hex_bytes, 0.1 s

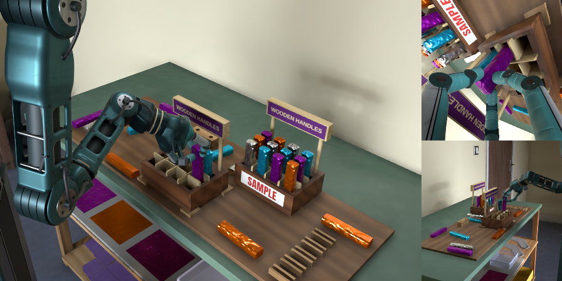R -29 660 954, 41 80 43, -90 28 34, 21, tips 0 -22 152, 9 5 150, -21 12 151. Base. Camera 834, 1 55 84, 100 -2 0

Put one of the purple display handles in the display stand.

826818840800800800F64800800800800800800800800800800800800
